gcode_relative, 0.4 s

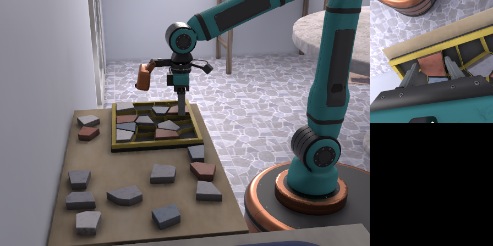R 534 87 838, 0 0 -100, -1 100 0, 66. Camera 548 1505 1423, -2 -91 -41, -100 2 -1

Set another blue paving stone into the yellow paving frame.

G91 G1 X1.2 Y2.5 Z14.9
